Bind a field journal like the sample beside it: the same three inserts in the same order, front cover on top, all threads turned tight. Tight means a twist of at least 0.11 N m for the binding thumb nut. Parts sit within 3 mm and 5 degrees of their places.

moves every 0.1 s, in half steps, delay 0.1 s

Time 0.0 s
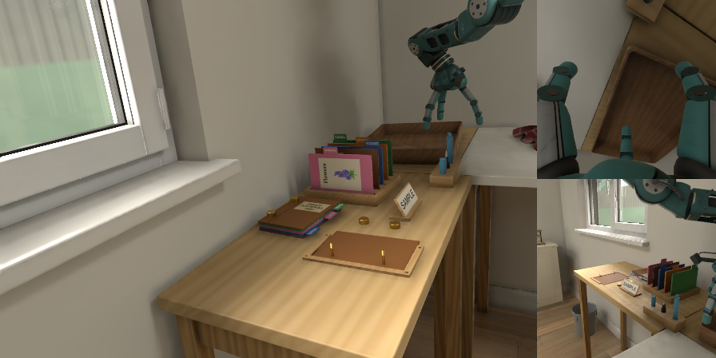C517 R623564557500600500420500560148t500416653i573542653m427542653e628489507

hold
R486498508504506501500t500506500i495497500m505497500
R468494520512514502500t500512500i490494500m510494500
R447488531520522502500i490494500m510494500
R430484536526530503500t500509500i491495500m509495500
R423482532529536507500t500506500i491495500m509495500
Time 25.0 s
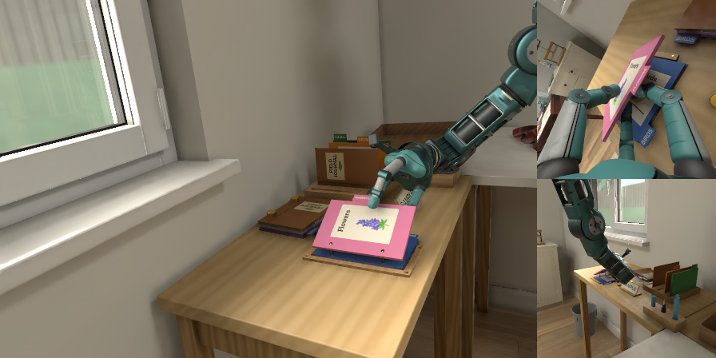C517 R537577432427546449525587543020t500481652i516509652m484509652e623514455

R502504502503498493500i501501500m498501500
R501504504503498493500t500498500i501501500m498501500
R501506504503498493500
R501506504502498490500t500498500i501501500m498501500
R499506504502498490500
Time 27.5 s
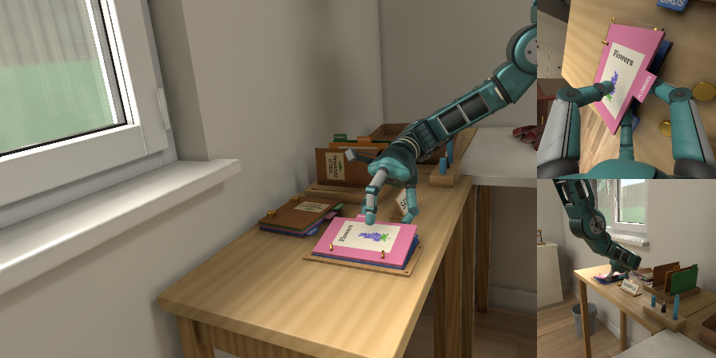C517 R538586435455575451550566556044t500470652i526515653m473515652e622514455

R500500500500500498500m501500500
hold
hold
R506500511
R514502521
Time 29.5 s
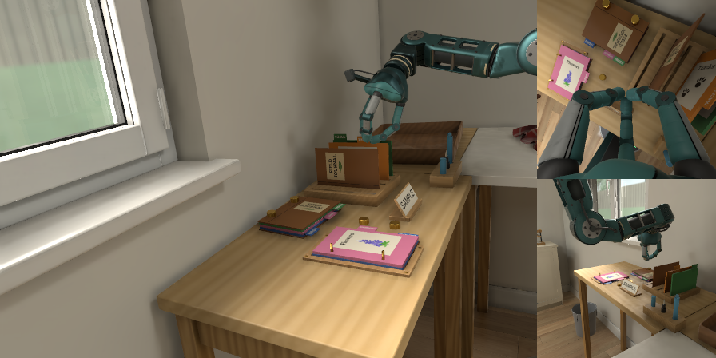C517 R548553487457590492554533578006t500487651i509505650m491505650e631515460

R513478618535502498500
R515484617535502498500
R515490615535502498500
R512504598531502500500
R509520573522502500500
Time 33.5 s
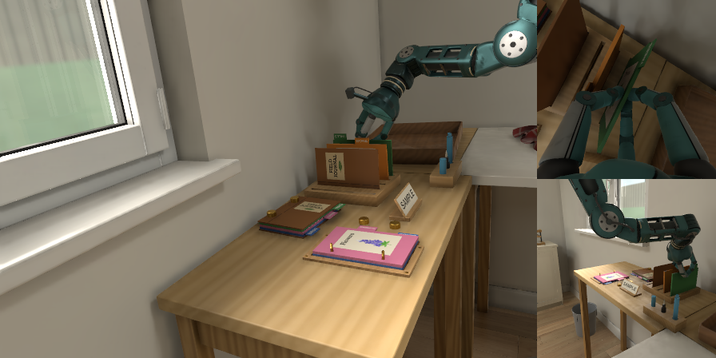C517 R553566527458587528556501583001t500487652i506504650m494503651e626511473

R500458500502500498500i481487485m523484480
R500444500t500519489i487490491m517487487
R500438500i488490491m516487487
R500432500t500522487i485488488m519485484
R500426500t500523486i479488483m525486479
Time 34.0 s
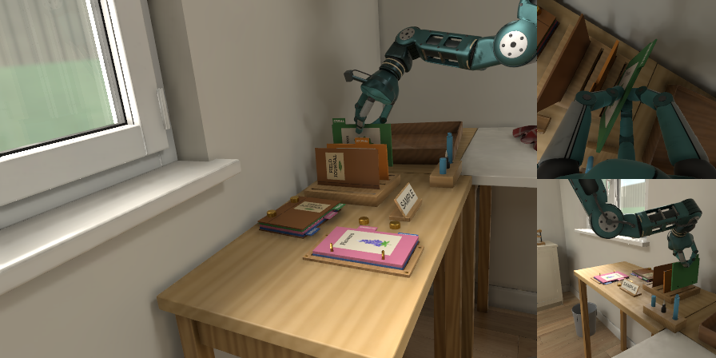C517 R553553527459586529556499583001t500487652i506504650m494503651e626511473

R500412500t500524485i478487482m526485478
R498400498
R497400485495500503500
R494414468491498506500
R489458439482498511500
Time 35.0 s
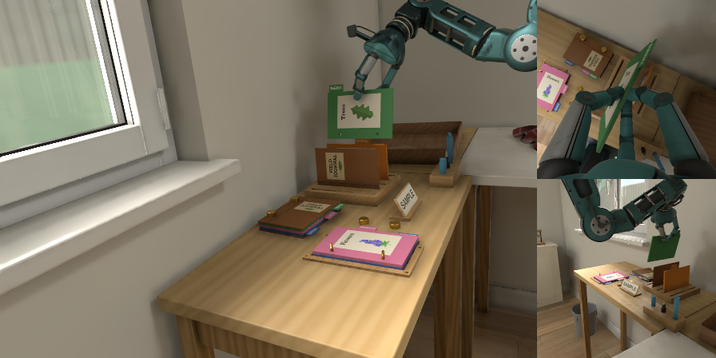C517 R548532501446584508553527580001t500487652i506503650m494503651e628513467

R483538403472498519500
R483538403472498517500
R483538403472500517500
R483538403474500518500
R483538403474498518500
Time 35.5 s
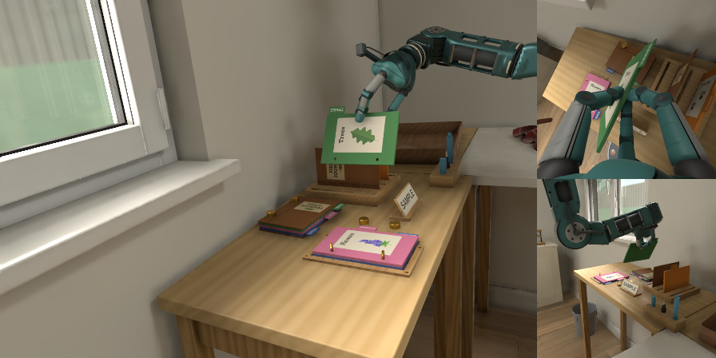C517 R543542474433573488546554570001t500487652i506503650m494503651e639518453

R483538403472498519500
R483538403472498519500
R483538403474498518500
R483536405474498518500
R484536410474498518500
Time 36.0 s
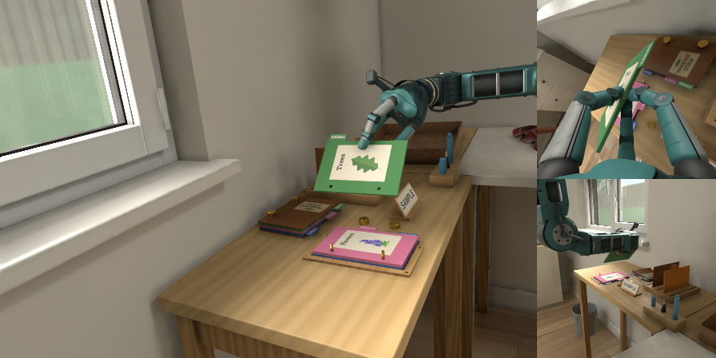C517 R538552448423556471535576555001t500487652i506503649m494503651e646519446

R489542431479500512500
R492544454486500508500
R496540477493500505500
R498536491t500522487i481489485m523487481
R498520500t500518491i486491490m518489487
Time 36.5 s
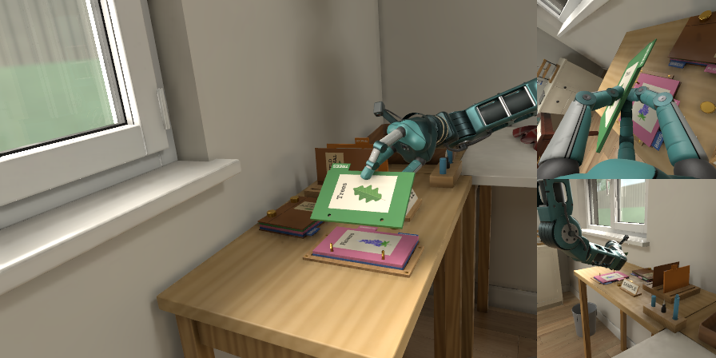C517 R535562434418545464528585544001t500487652i506503649m494503651e643518446

R500506500t500520489i483490488m521488484
Rt500522487i481489485m523486481
Rt500525485i478487482m525485479
R502502502
R502516502497498504500
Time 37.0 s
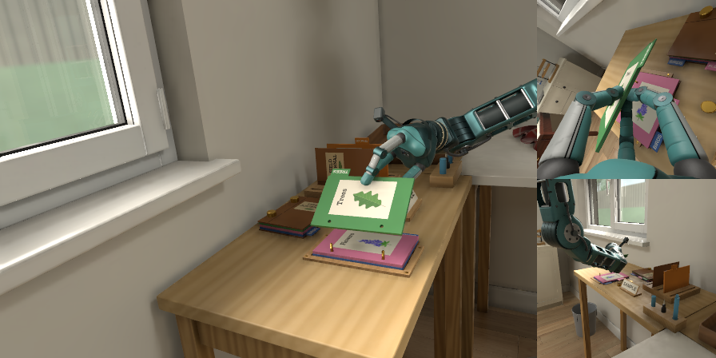C517 R535564434418545464528585544001t500487653i506503649m494503651e641518447

R502530502497498506500
R502536502497500507500
R504536503497500507500
R502528500
R500518500498500502500
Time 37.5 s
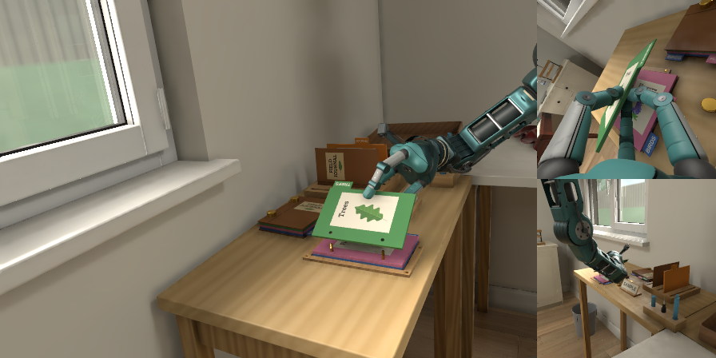C517 R536572434416540462523588542001t500487653i506503649m494503651e633517450

R500516498
R500514498
R498514498
R498514498t500519489i483490487m520488485
Rt500507497i494496496m507496496
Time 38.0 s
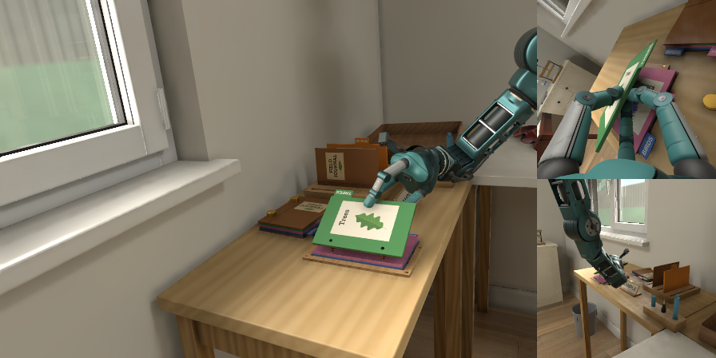C517 R536576434416539462522588541001t500487653i506503649m494503651e625515452

Rt500499500i501500500m499500500
Rt500499500i501501500m499501500
Rt500499500i502501500m498501500
Rt500499500i502501500
Rt500496499i505503500m494503499
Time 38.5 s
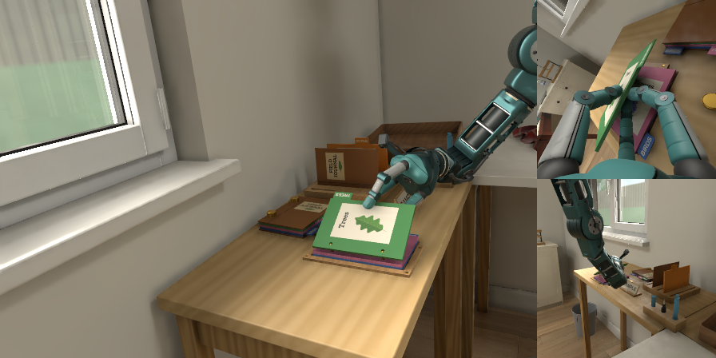C517 R536577434416539462522588541006t500484653i508505650m492505652e622514453

Ri507504502m492505500
Rm492505501
Rt500501500m496502501
Rt500499500i506503502m496502501
R500502500501498496500i506503501
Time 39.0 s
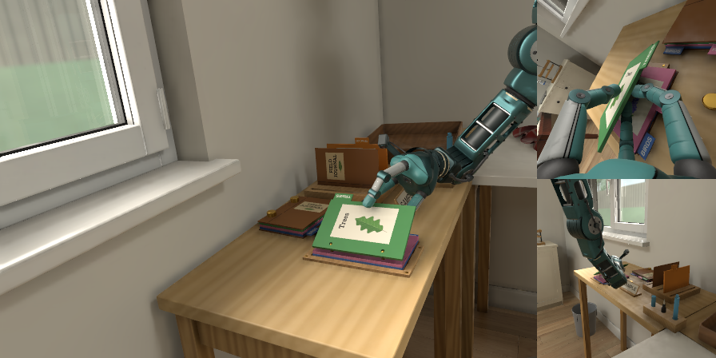C517 R536577434416539462522588541019t500481653i515508652m484509652e622514453

R500504502501498494500t500497500i506504501
R501502504500496492500i505503500m498501500
R501502506500496492500t500498500i504502500m498501500
R501504504500498492500i501501500
R501504504500498490500t500498500m498501500
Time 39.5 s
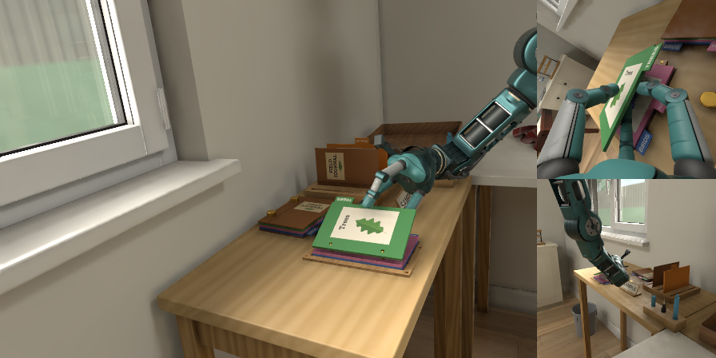C517 R536578435420544460527587542030t500478652i522513653m481511653e625515453

R501504504500496490500
R501504504500496492500t500498500
R499504504500496492500
R499504504501498492500t500498500i501500500m498501500
R499504504501498492500
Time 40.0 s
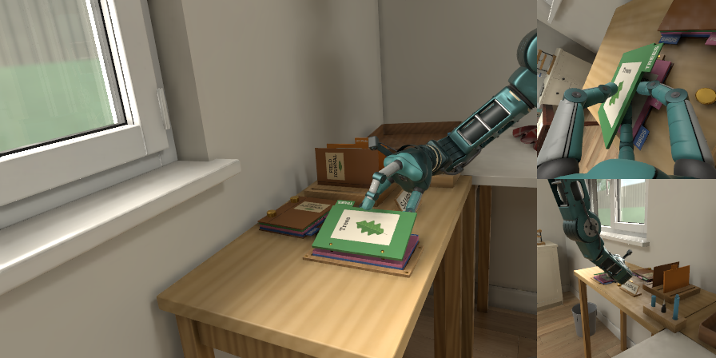C517 R536579436425551457533584543032t500476652i522513653m479512653e626516453

R501504504500496492500t500498500i502501500m498501500
R501504504500496492500
R500504502500496490500t500498500i502501499m498501500
R500506502500496490500
R499506504500498492500t500498500i502501499m498501500
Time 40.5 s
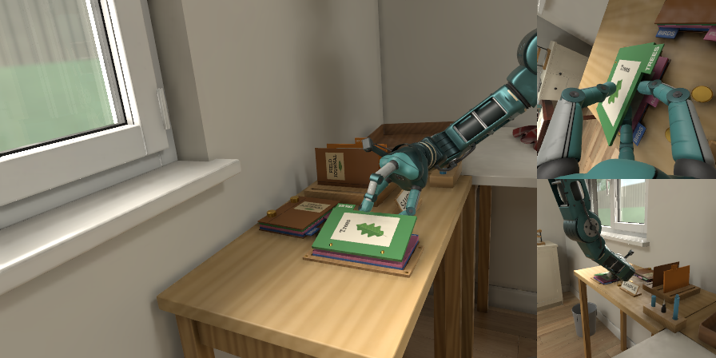C517 R536580436431557455538581544038t500473653i524514652m477513653e627516453

R499506504500498492500i502501500
R499504504500496492500t500498500m498501500
R500504502500496492500
R500506502500496492500t500498500m498501500
R500506502500496490500
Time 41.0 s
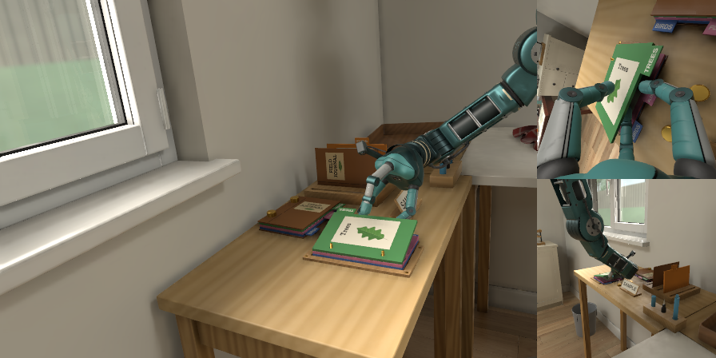C517 R536582437437561453543578545043t500471653i526515652m474515653e625515454

R500506502500498490500
R500506502500498492500m500500499
R500506502500496492500
R500506502500496492500
R500506502501498492500
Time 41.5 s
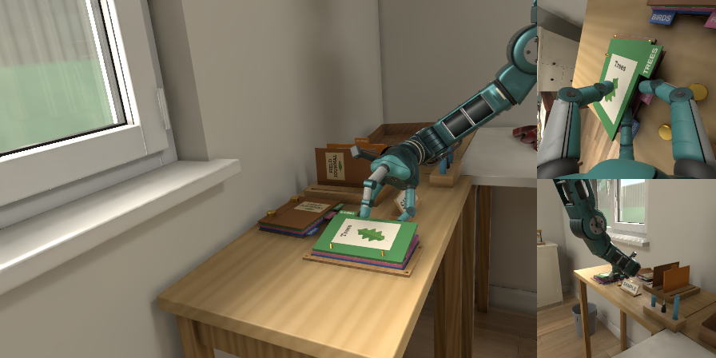C517 R537584438444566451548575546044t500470653i526515652m473515652e622514456

R500504502501498494500
hold
hold
hold
R508500510m501500500
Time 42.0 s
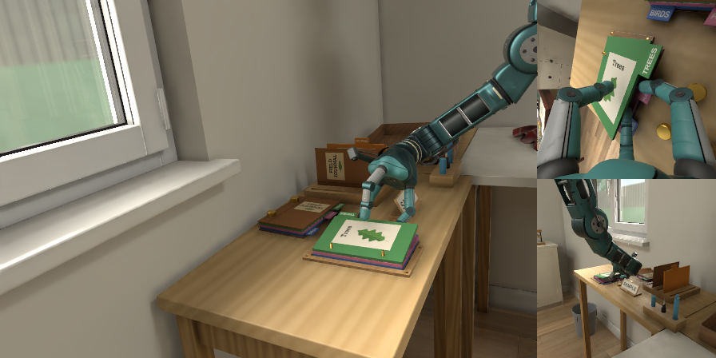C517 R537585438446568450550573547044t500470653i526515652m473515652e621514456

R515498517
R515490519m501499501
R512480514t500503500i498499501m502499501
R509458508t500509500i494496500m506496500
R502438509502500500500t500512500i490494500m511494500
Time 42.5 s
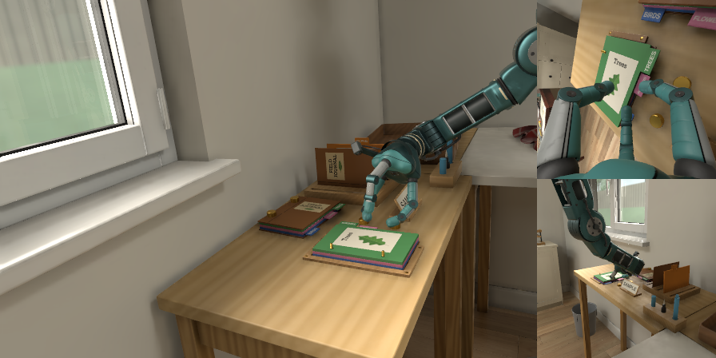C517 R540582442446568450550573547042t500471653i526515653m474515653e625515456

R498426530513500498500t500502499i497498499m504498499
R497426558525500497500t500509496i487493494m513492494
R496436587538500495500t500503500i497498500m503498500
R493448602546500494500t500502501
R492454608548502493500t500500502i501501503m499501503
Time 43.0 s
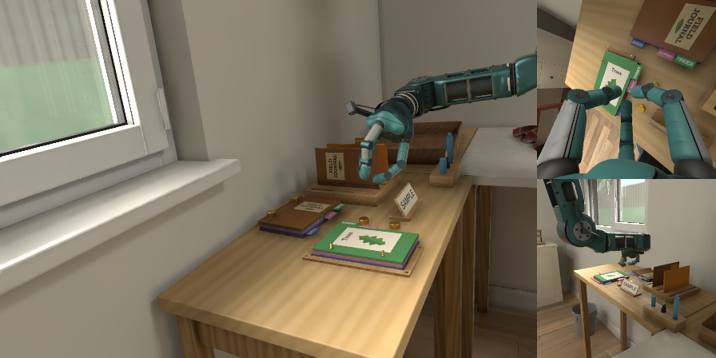C517 R539564456449579466552560561017t500483651i514508650m486508651e634517453

R494458607548502493500t500506498i493496497m508495497
R494456607548500493500t500501500i499500500m501500500
R494458607548500493500
R494458607548500493500
R495462603546500492500
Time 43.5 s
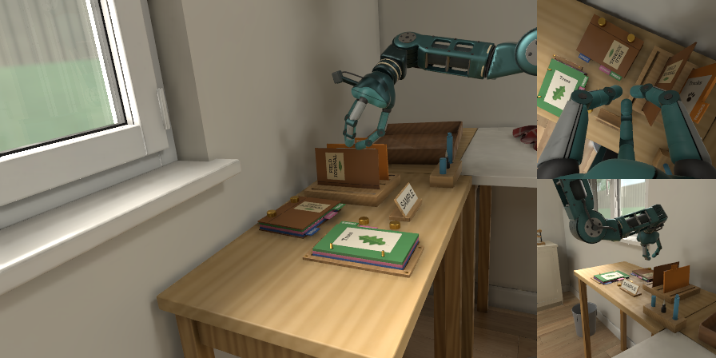C517 R538553486454589504555525580015t500483652i514508652m487508652e628515459

R496480587538500493500
R496502564530500493500
R498522534517500497500
R498528510
R500522498
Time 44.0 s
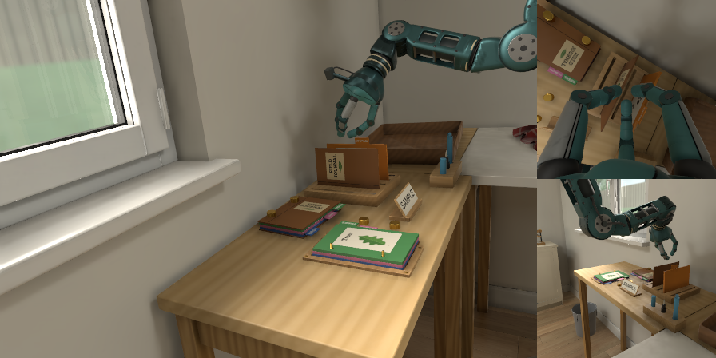C517 R537552504458587527556501583017t500483652i515509652m486508652e623513464

hold
hold
hold
R501518504
R503536507500502498500
R503542505
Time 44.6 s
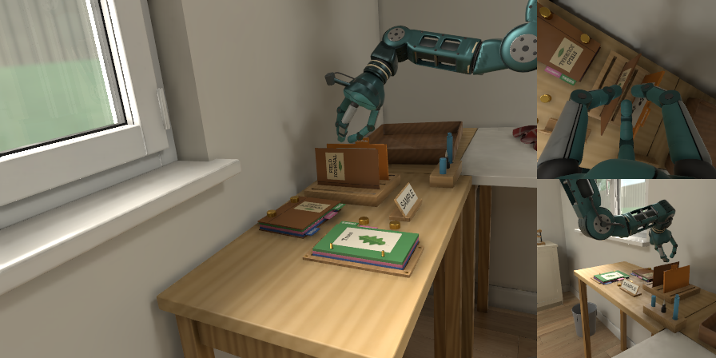C517 R537555504458586528556501583017t500483652i515509652m486508652e624513463

R500538500
R499532496
R497524493
R497514495
hold
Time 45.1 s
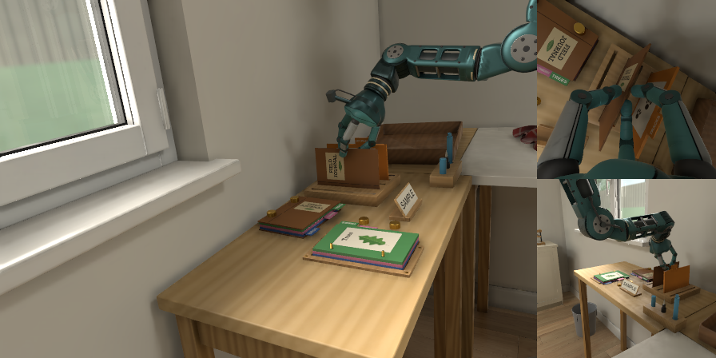C517 R537565504459587528556500583017t500483652i515509652m486508652e624513463

hold
Rt500502500i499499500m502499500
Rt500504500i497498500m504498500
Rt500504500
Rt500504500i496498500m504497500
Rt500504500i496498500m504497500
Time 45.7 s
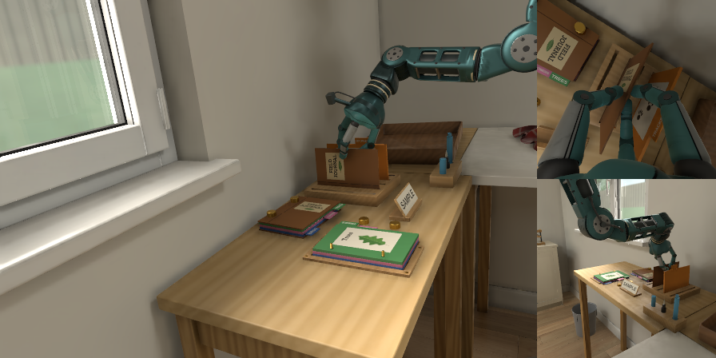C517 R537565504459587528556500583011t500486652i513507652m488507653e624513463

Rt500504500i496498500m504497500
Rt500499500i496498500m501500500
Rt500499500i496497500
Ri495497500
Ri495497500
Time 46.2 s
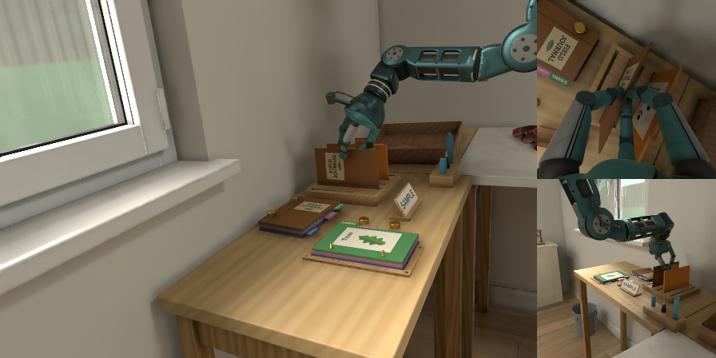C517 R537565504459587528556500583005t500487653i508505653m491505653e624513463

Rt500510495i490494493m512493493
Rt500518490i480489484m522487485
Rt500524485i474485476m528484477
Rt500522486
Rm526485479
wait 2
